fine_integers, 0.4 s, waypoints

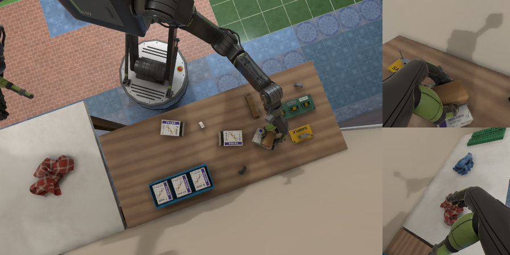R 470 -138 327, 52 69 -50, 74 -65 -13, 96, tips 15 -12 123, 21 106 124, 4 106 125, -13 107 122, -28 104 102. L 322 738 54, 60 -9 -80, -15 -99 0, 34, tips 16 -20 124, 24 -70 125, 7 -70 125, -10 -43 56, -22 -42 51. Base. Camera 430 421 974, -7 -2 -100, -27 96 0
46963,-13769,32676,-21750,-8830,-11636,9600,1494,-1204,12306,2112,10566,12424,395,10634,12532,-1255,10669,12162,-2815,10436,10222,32178,73823,5394,29246,-2142,9802,3427,1616,-2039,12449,2428,-6967,12532,682,-6964,12469,-1014,-4327,5563,-2220,-4219,5079,0,0,0

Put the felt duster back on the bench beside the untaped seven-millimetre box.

46982,-13721,32669,-21760,-8825,-11620,9600,1492,-1200,12307,2113,10562,12425,393,10631,12533,-1256,10666,12164,-2816,10434,10224,32249,74657,5246,29238,-2116,9798,1945,1890,-5041,11544,2162,-5491,12133,509,-5541,12002,-1026,-4349,5552,-2182,-4220,5070,-1,-2,0
